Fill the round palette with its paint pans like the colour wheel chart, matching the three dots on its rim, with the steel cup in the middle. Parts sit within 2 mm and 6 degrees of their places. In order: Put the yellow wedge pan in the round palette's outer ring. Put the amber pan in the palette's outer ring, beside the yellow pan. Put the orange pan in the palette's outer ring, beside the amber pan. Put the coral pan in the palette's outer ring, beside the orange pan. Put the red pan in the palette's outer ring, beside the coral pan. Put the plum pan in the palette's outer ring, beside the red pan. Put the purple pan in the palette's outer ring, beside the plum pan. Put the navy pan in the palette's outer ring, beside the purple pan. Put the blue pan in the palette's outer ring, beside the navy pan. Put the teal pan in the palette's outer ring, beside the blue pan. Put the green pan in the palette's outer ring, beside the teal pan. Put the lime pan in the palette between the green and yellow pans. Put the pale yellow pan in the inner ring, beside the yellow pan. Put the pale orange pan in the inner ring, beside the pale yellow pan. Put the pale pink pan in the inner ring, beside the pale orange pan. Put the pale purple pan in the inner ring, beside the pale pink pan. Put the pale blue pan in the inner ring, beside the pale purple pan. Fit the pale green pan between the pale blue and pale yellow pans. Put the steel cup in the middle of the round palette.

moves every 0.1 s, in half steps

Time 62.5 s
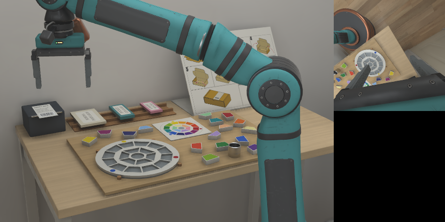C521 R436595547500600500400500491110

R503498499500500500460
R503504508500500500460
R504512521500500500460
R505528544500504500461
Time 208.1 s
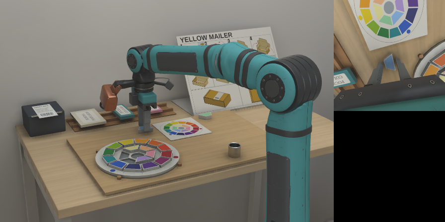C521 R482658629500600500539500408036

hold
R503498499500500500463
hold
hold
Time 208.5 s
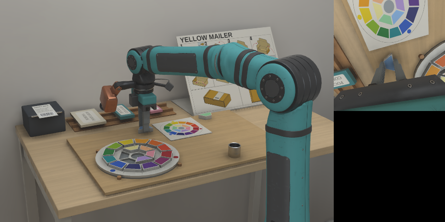C521 R482658629500600500539500408024

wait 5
R503496497
hold
hold
R503484499
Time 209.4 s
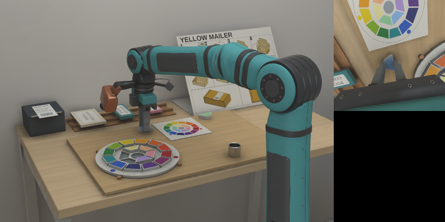C521 R482658629500600500539500408023

R502470496500502500500
R499456478500510500500
R495452452500522500500
R490456414500540500500
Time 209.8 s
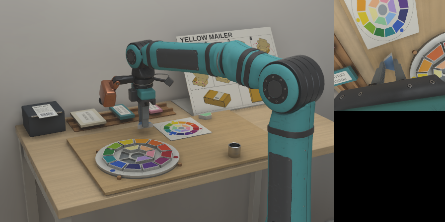C521 R482652626500600500533500405023

R486462384500556500500
R484472359500568500500
R481482342499576502500
R480490333499580502500
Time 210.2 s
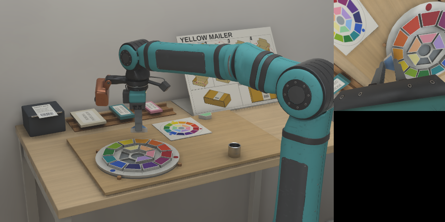C521 R478648604500600501496501400023

R481498332499582502500
R482504343499576502500
R485510362499568502500
R487514391497554501500
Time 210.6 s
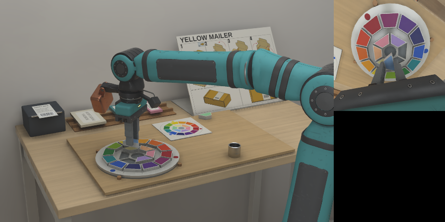C521 R475649580500600501457501410023

R490516419497540501500
R493516447498526499500
R497514468
R500508485500506500500
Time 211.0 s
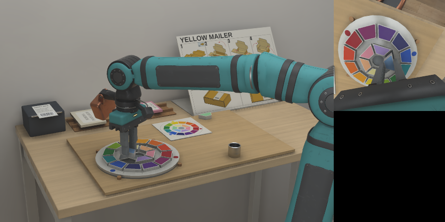C521 R474652572500600500444500417023

R501504492
hold
hold
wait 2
R501506498
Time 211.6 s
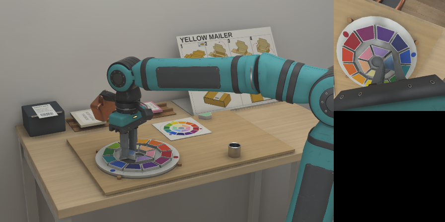C521 R474652571500600500444500417023

R501514498
R501520498
R501520498
R503516499
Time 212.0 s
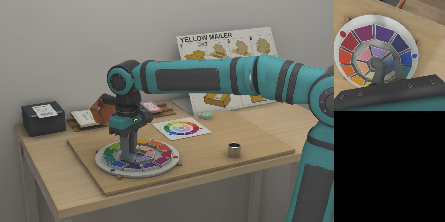C521 R474655571500600500444500417023

R503514499
hold
hold
hold
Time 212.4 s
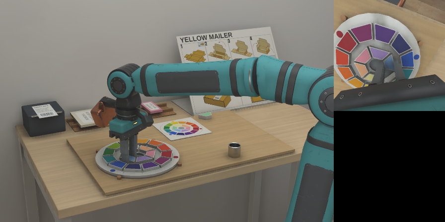C521 R474657571500600500444500417023

hold
R501498498500500500510
R501498498500500500509
hold
hold
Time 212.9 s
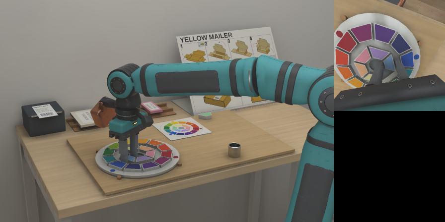C521 R474657571500600500444500417032

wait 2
R503484499
R504472502
R516464518500494500500
R530466540500486500500
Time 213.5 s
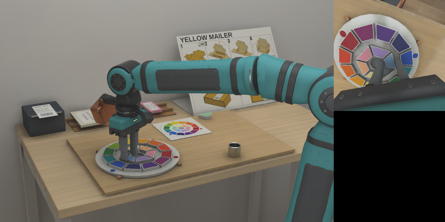C521 R474654572500600500444500417032

R550472569500474500500
R567478591502466501504
R581484608502460501500
R587488620502456501500
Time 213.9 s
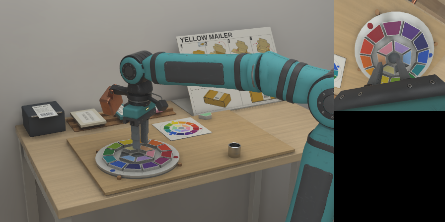C521 R483651584500600500458500409036

R591490626500452500500
R593492629501452498500
R595494630501450498500
R595496630503452499500
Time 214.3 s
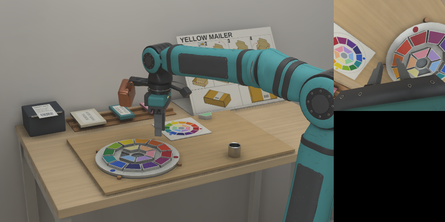C521 R497650604499600499483499402036

R595498630503450499500
R594500632503452499500
R594500632501452498500
R593502631501452498500
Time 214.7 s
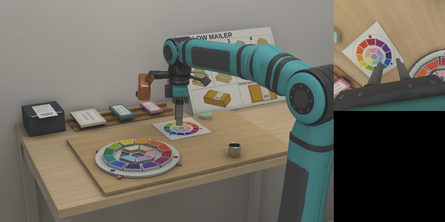C521 R512649625499600500509500400036

R593506631501452498500
R592508628503452499500
R587510620503456499500
R578512605501460498500
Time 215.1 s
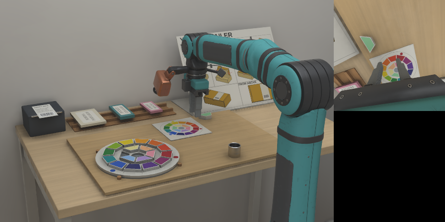C521 R526651645499600500535500406036

R561512584501468498500
R547512562501476498500
R530512542501484498500
R518510523
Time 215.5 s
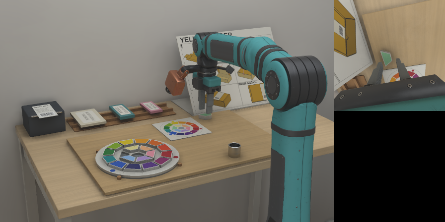C521 R534653657500600500549500413036

hold
hold
hold
hold
R501506498
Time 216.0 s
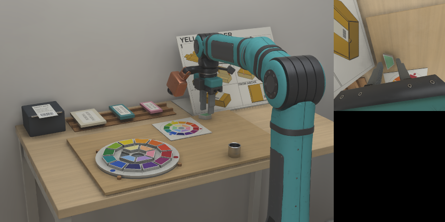C521 R536654659500600500550500413036

R501514498
R501520498
R501520498
R501514498
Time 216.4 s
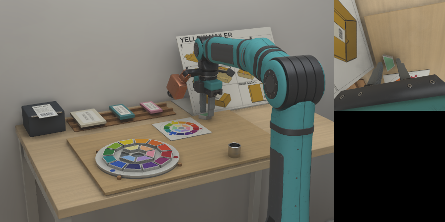C521 R535657659500600500550500413036

hold
hold
R501500498502500501463
hold
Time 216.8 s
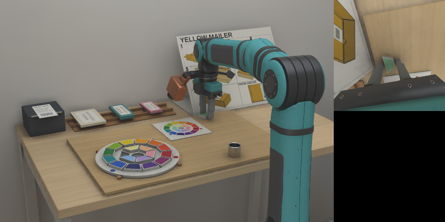C521 R535658659500600500550500413031

hold
hold
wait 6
R501486498
R498472495500498500500
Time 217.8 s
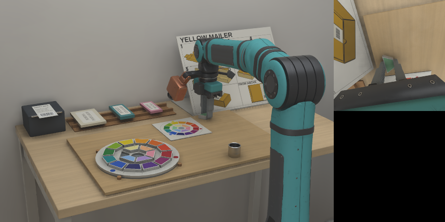C521 R535658659500600500550500413023

R486460478500492500500
R469456458500486500500
R444460429500476500500
R424466405500468500500
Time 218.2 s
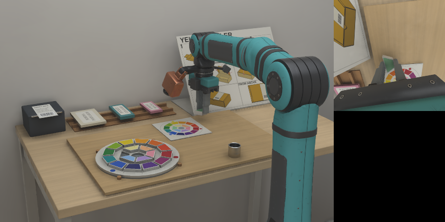C521 R530651652500600500557500418023

R408474387500460500500
R399482374499456502500
R393486367499454502500
R390490363497454501500
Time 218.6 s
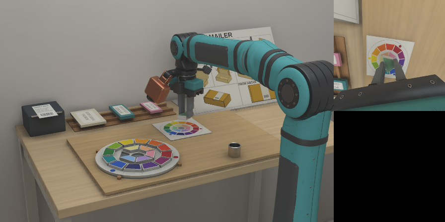C521 R514649633500600501575500434023

R391492362497454501500
R390494363497454501500
R391498362499452502500
R388500363499452502500
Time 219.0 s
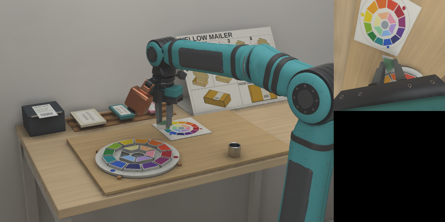C521 R496648612501600501589500455023

R389502361499452502500
R392506364497454501500
R401508375497458501500
R412510388497462501500
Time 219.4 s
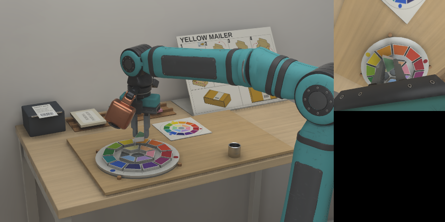C521 R479649591501600501598499478023

R428512411499470502500
R445514432499476502500
R465514456499484502500
R481512474
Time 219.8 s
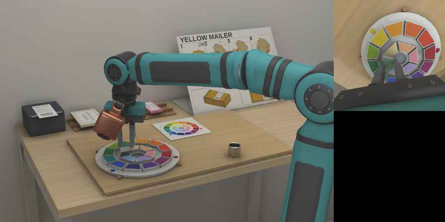C521 R471652581500600500600500491023

R491508485
hold
hold
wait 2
R503506499
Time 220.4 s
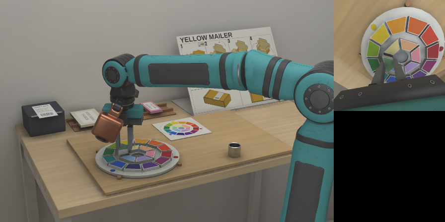C521 R470653580500600500600500492023

R503514499
R503520499
R503520499
R503516499
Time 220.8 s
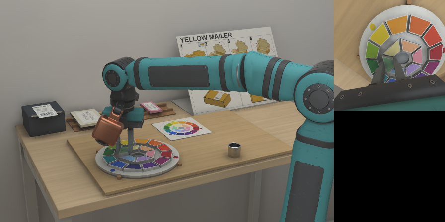C521 R470655580500600500600500492023

R503512499
hold
hold
hold
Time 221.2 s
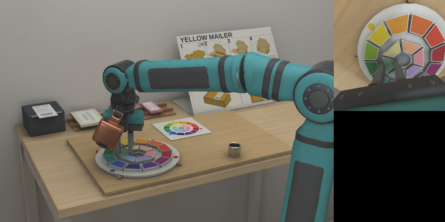C521 R470657580500600500600500492023

R501500498500500500510
R501500498500500500509
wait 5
R503496499
hold
hold
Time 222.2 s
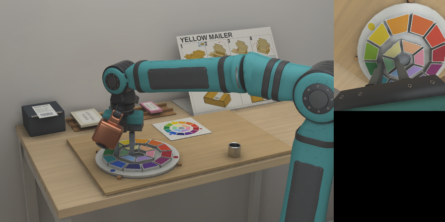C521 R470657580500600500600500492032

R503482497
R507470499
R527462499
R552464501
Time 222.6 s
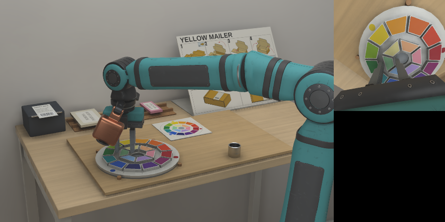C521 R470654580500600500600500492032

R584470503500502500500
R610476503500504500518
R634482505
R646486506500504500500
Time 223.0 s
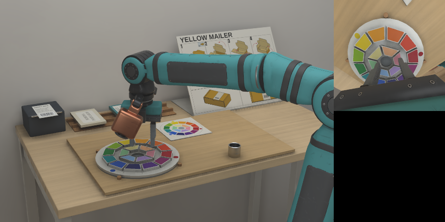C521 R485650581500600500600500490050

R654488508500504500500
R656492508
R659494507501506498500
R659494507
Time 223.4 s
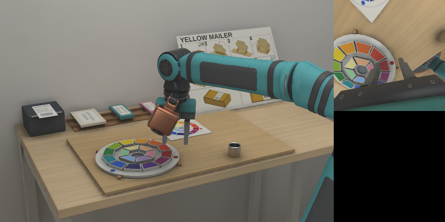C521 R510649582499600499599501488050

R659496507501506498500
R657496507
R644500507501506498500
R627500506
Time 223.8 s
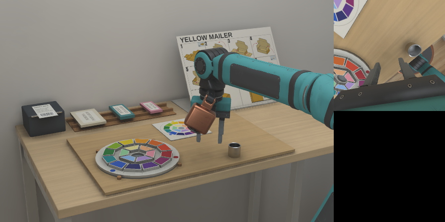C521 R534649583499600499599501486050

R601502504
R577502504502502496500
R554502502
R534502502
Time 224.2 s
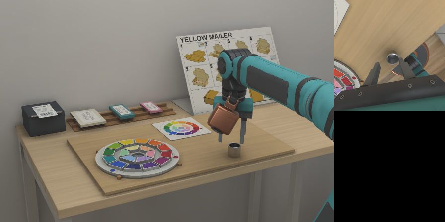C521 R548649584499600500599501484050

hold
R508500501
hold
hold
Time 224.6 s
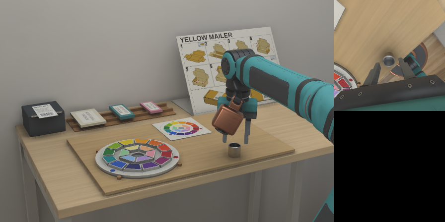C521 R551649584500600500599500484050

hold
hold
hold
R498498499
hold
R498500499
R498500499
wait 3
R500510500
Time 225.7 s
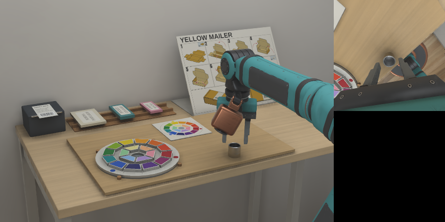C521 R550649584500600500599500484050

R500520500
R500530500
R500532500
R500524500
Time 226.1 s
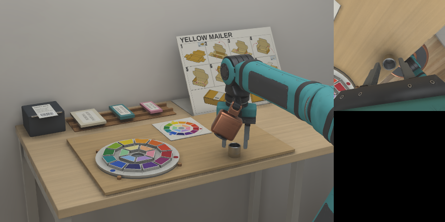C521 R550654584500600500599500484050

hold
hold
R499500497500500500460
R499498497500500500460
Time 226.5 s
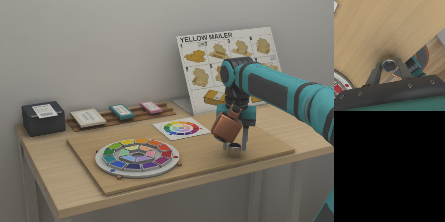C521 R550655584500600500599500484035

R499498497500500500460
R500498500500500500490
R500498500500500500490
R500498500500500500490
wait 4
R501486498
R496472498
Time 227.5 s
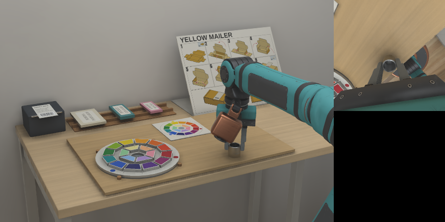C521 R550655584500600500599500484035

R479458497
R453454497
R418460492
R386466491
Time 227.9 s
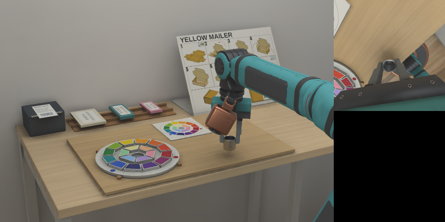C521 R545648584501600500599499484035

R361476488
R344482487
R336490486
R332494484
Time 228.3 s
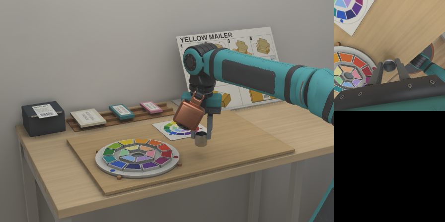C521 R522645583501600500599499484035

R332498484
R334504485
R344508485
R363512487
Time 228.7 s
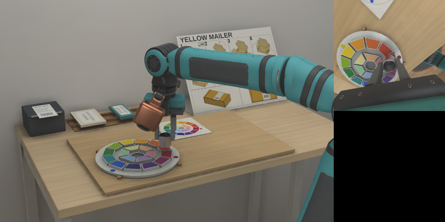C521 R496645581501600500599499484035

R392514487
R419516490
R449516492
R471514496
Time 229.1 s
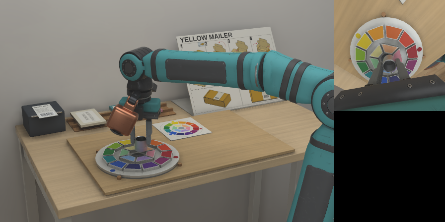C521 R481648579501600500599499484035

hold
hold
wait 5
R503496497
hold
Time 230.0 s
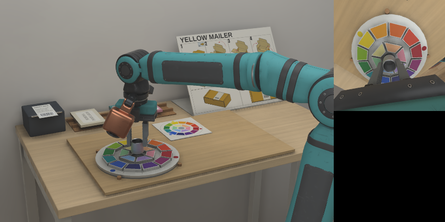C521 R479649579500600500599500484035

hold
R503506499
R501516498
R501522498
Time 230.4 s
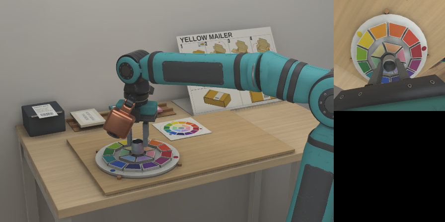C521 R479650579500600500599500484035

R501520498
R503516497
R503512499
hold
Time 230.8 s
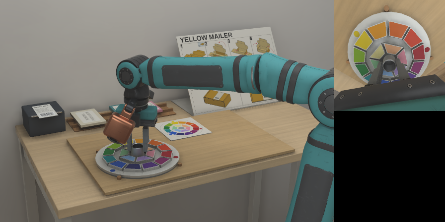C521 R479654579500600500599500484035

R501502498
hold
hold
hold
R503498499500500500516
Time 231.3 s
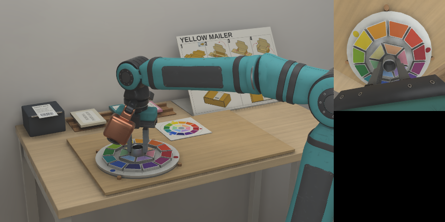C521 R479654579500600500599500484035

hold
hold
hold
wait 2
R501482498
